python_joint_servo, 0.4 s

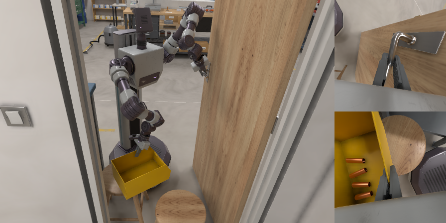R joints 79 27 -131 112 -77 -22 104, 329 -302 593, -10 -42 -90, -97 23 0, 2. L joints 153 13 -136 132 -74 36 146, 378 278 1008, 1 57 -82, 49 71 50, 15. Torso joints 586. Camera 1190 -954 1614, -57 62 -53, 72 70 4
right.servo_j([1.378, 0.473, -2.285, 1.963, -1.340, -0.379, 1.818])
right.gripper.move(0.002)
left.servo_j([2.673, 0.222, -2.371, 2.296, -1.290, 0.621, 2.553])
left.gripper.move(0.015)
torso.move(0.586)

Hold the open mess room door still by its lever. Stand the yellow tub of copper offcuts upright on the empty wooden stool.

right.servo_j([1.300, 0.553, -2.273, 2.087, -1.346, -0.395, 2.148])
right.gripper.move(0.000)
left.servo_j([2.672, 0.221, -2.372, 2.294, -1.291, 0.622, 2.548])
left.gripper.move(0.000)
